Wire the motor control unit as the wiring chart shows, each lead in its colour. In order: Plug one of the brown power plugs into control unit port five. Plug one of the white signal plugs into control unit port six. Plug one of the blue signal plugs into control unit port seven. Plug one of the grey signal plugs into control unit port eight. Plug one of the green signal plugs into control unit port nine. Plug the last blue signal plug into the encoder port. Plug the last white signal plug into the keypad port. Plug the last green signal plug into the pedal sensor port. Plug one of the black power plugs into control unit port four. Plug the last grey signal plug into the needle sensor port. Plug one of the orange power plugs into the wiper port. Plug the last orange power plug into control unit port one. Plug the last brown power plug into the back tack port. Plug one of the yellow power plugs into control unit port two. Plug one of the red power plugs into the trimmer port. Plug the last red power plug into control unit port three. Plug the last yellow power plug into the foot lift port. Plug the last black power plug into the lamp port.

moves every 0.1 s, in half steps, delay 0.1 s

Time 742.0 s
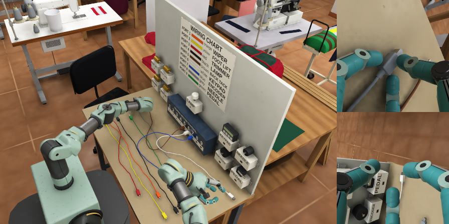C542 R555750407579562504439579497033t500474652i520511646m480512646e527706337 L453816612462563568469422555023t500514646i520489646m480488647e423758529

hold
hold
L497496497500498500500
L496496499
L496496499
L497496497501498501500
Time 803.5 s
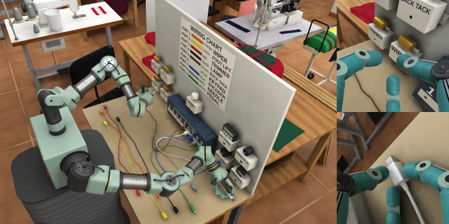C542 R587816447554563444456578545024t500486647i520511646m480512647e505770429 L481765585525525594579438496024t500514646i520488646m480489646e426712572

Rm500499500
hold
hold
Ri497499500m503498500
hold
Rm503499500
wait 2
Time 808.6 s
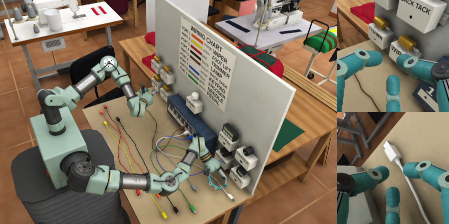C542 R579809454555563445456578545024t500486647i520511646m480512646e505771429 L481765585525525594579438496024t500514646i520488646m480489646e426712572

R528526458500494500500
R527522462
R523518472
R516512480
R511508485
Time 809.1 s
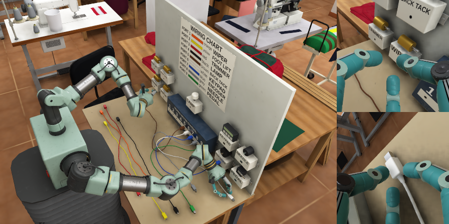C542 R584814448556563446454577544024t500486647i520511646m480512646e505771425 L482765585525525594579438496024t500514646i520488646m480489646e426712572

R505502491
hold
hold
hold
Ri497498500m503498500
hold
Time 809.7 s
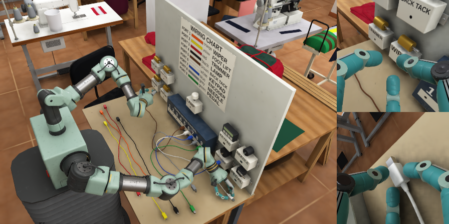C542 R586816446556563447454577544024t500486647i520511646m480512646e505771425 L481765585525525594579438496024t500514646i520488646m480489646e426712572

Rm503498500
hold
hold
hold
hold
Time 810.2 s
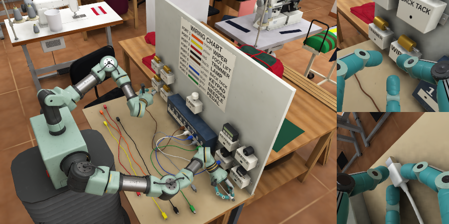C542 R586816446556563447454577544019t500486647i517509646m483510646e505771425 L481765585525525594579438496024t500514646i520488646m480489646e426712572

hold
hold
Ri484491495m517490493
Ri479489487m521488487
Ri479489487m520489487
R496496499i478493487m522493486
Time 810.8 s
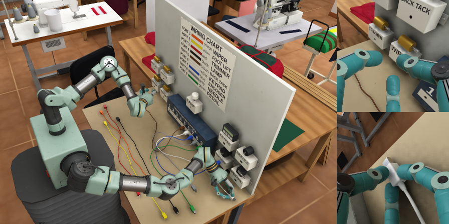C542 R586816446556563447454577544012t500486647i514504646m487504645e505771425 L481765585525525594579438496024t500514646i520488646m480489646e426712572

Rm522496487
Rt500503499i478497489
Rt500504498
Rt500506498
Rt500506498i477495487
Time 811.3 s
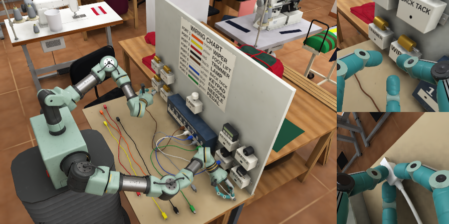C542 R586816446556563447454577544011t500486647i514502645m488501643e505771425 L481765585525525594579438496024t500514646i520488646m480489646e426712572

hold
Rt500499500
Rt500497501
Rt500496501
hold
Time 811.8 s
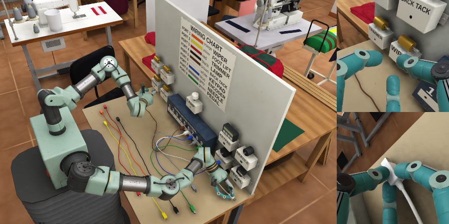C542 R586816446556563447454577544012t500485647i515502645m489501643e505771425 L481765585525525594579438496024t500514646i520488646m480489646e426712572

Rt500500499i476496487
Rt500504498
hold
Rt500505499
Rt500506500
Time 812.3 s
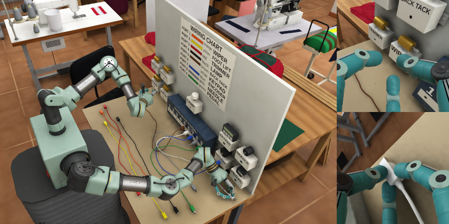C542 R586816446556563447454577544012t500485647i515502645m489501643e505771425 L481765585525525594579438496024t500514646i520488646m480489646e426712572

Rt500506500
Rt500506499
Rt500504498i476494486
Rt500502497i477493486m521498488
hold
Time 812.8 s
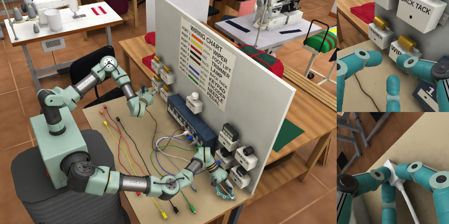C542 R586816446556563447454577544009t500489647i514504646m488500643e505771425 L481765585525525594579438496024t500514646i520488646m480489646e426712572

hold
hold
hold
hold
hold
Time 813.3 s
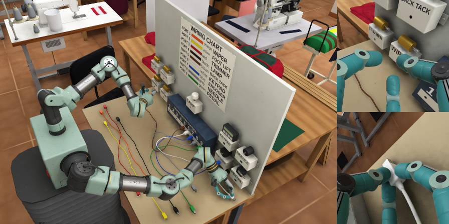C542 R586816446556563447454577544009t500488645i515503645m489500642e505771425 L481765585525525594579438496024t500514646i520488646m480489646e426712572

R490474507
R486450512500498500500e507478498
R485420505498486496500
R485404489498474490500
R488404472497464486500
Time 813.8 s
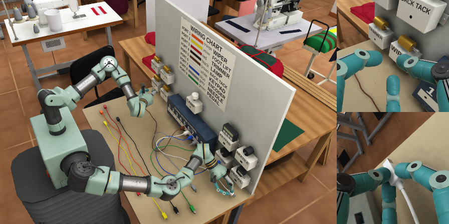C542 R585808447559562449453578541009t500488645i515503645m489500642e506768423 L482765585525525594579438496024t500514646i520488646m480489646e426712572

R490416464495458485500
R488430472495456485500
R484440488494454486500
R476444508495454487500
R468448525495454487500
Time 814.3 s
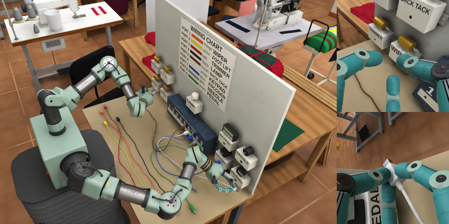C542 R583791443579553470452585522009t500489645i515503645m489500642e506763397 L482765584525525594579438496024t500514646i520488646m480489646e426712572

R461454543497454489500
R456458557497454489500
R453460566498452490500
R450460571497452492500
R452458570496452496500
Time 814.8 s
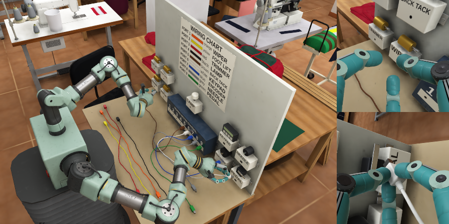C542 R575782455589546498454589504009t500488645i515503645m489500642e504760388 L482765585525525594579438496024t500514646i520488646m480489646e426712572

R452454570494452497500
R454450564492454500500
R457448561492454503500
R460446558490454505500
R464446557490454507500
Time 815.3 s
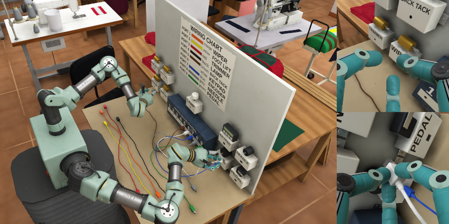C542 R567774468585547523455588486009t500488645i515503645m489500642e504756386 L482765585525525594579438496024t500514646i520488646m480489646e426712572

R471448552490458507500
R482454549490464507500
R502468542493474505500
R517480535
R519490523
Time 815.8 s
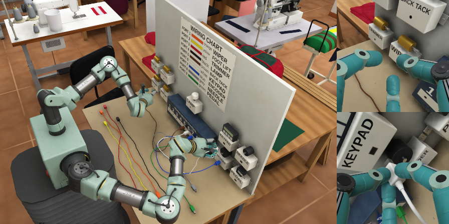C542 R563765479575553540457585468009t500488645i515502645m489500642e505749387 L481765585525525594579438496024t500514646i520488646m480489646e426712572

R510494512500498500500
hold
hold
hold
R501496501503500494500
R504498504505500491500
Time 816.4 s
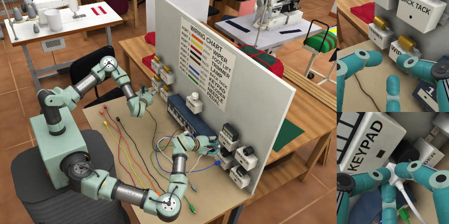C542 R566765481574553542458585468009t500488645i515502645m489500642e506749389 L481765585525525594579438496024t500514646i520488646m480489646e426712572

R509498505507500487500
R509496505508500486500
R507496507
R506496505
R503496506
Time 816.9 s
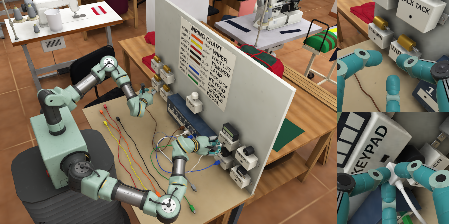C542 R568765482578545544464589471009t500488645i515502645m489500642e506751389 L482765585525525594579438496024t500514646i520488646m480489646e426712572

R502496504
R502496504
R504496504
R506496505
R506496505
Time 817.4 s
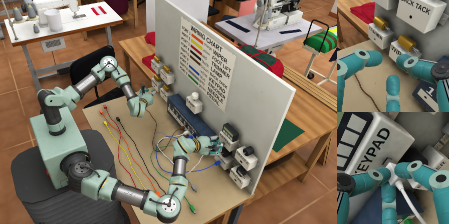C542 R569765483578545544465589472009t500488645i515502645m489500642e506752390 L482765585525525594579438496024t500514646i520488646m480489646e426712572

R506498505
R506498505
R506498505
hold
hold
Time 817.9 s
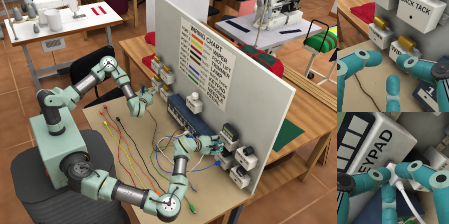C542 R570764483578545544465589472009t500489645i515503646m489500642e506752391 L481765584525525594579438496024t500514646i520488646m480489646e426712572

hold
hold
R504498504501500496500
R509500505504502493500
R512500508
R516500509
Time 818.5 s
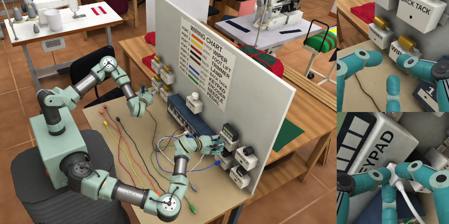C542 R571764484579543544466590472009t500489645i515503646m489500642e506752391 L481765584525525594579438496024t500514646i520488646m480489646e426712572

R520500511
R522502512
hold
hold
hold
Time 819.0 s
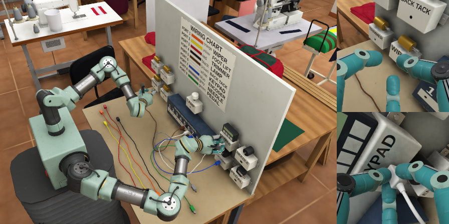C542 R573764485580542544467591473009t500489645i515504645m489501642e507753393 L481765584525525594579438496024t500514646i520488646m480489646e426712572

hold
R506500505
R503500503
R497498500
R494498500
R494498500
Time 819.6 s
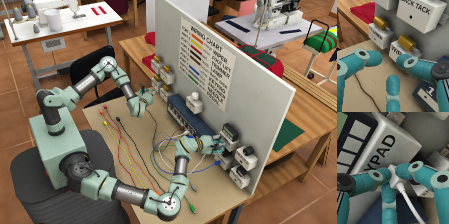C542 R572765485580542544467591473009t500489645i515504645m489500642e507753392 L481765585525525594579438496024t500514646i520488646m480489646e426712572

hold
hold
Rt500497502i495500496m502502497
Rt500495503i510506498m490506498
Rt500493504
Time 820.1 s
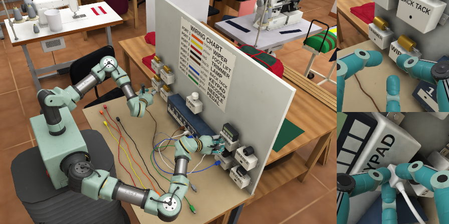C542 R572765484580541544468591473010t500488645i515504645m489500642e506753392 L482765585525525594579438496024t500514646i520488646m480489646e426712572

Ri510506498m490506498
Rt500500499i506505501m490507501
Rt500503498i500501502m496503502
R497496500t500505497i497499503m499502503
Rt500503499i496499502m503501504
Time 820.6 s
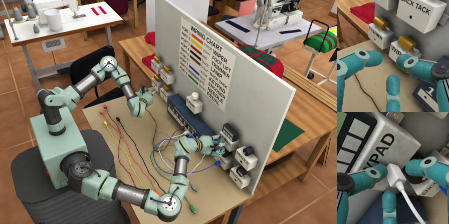C542 R572765484580541544467591473030t500484647i525511643m476509640e506753392 L481765585525525594579438496024t500514646i520488646m480489646e426712572

Rt500501500i496500502m503501504
Rm503501503
hold
hold
Rt500499500
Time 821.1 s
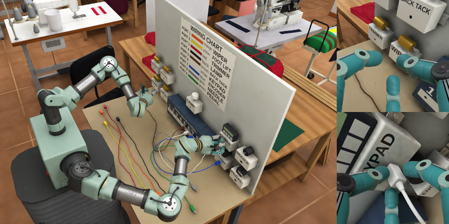C542 R572765484580541544467591473024t500486647i521510646m479510645e506753392 L481765585525525594579438496024t500514646i520488646m480489646e426712572

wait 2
R477486490t500501500
R460472479500502500500t500501500
R449446472500514503500
R458426475502526507500i499501500m501501501
R477416487500538511500
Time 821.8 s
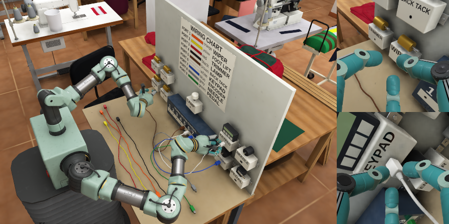C542 R566758480582542539465590476024t500487647i520510646m479511645e506750390 L481765584525525594579438496024t500514646i520488646m480489646e426712572

R496420496501544514500
R503434497499548513500
R498450487500550511500
R485472472502550510500e509458555 Le500506503
R474490457502550510500
